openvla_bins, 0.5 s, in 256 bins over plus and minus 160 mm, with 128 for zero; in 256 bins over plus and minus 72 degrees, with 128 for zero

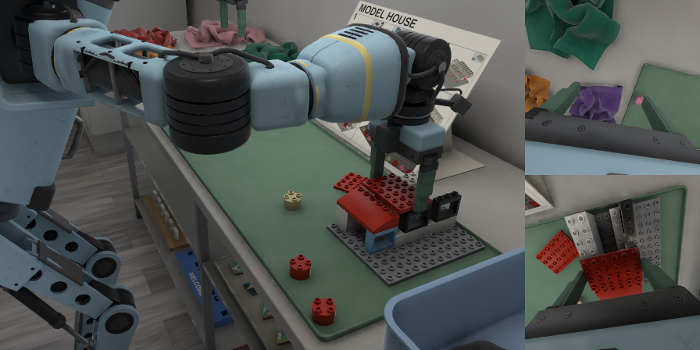R 215 20 787, 2 87 50, 45 44 -78, 95. L -83 -412 1385, 0 87 49, 44 44 -78, 110. Base. Camera 490, 0 -87 -50

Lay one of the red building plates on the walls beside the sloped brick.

128 131 131 127 128 128 197 128 128 128 128 128 128 255 128 128 128
